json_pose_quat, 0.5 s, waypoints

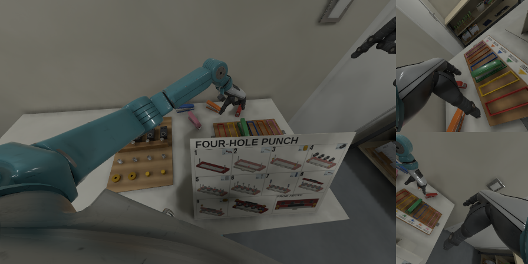R 554 -251 389, 0 0 -100, 94 34 0, 71, tips 15 -12 123, 16 105 124, 7 43 74. L 628 18 104, -1 0 -100, -58 82 0, 70, tips 15 12 123, 16 -101 125, 6 -43 74. Base. Camera 154 24 533, 56 20 -80, 33 -94 0
{"right": {"position": [0.554, -0.251, 0.389], "rotation": [0.001, 0.572, 0.820, -0.002], "gripper": 0.071, "thumb": [0.015, -0.012, 0.123], "index": [0.016, 0.105, 0.124], "middle": [0.007, 0.043, 0.074]}, "left": {"position": [0.628, 0.018, 0.104], "rotation": [0.005, 0.302, -0.953, 0.000], "gripper": 0.070, "thumb": [0.015, 0.012, 0.123], "index": [0.016, -0.101, 0.125], "middle": [0.006, -0.043, 0.074]}, "base": [0.000, 0.000, 0.000]}

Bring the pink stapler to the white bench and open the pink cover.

{"right": {"position": [0.554, -0.250, 0.390], "gripper": 0.072, "thumb": [0.016, -0.012, 0.123]}, "left": {"rotation": [0.004, 0.299, -0.954, -0.001], "gripper": 0.069, "thumb": [0.016, 0.012, 0.123], "index": [0.016, -0.106, 0.123]}, "base": [-0.001, -0.034, 0.239]}
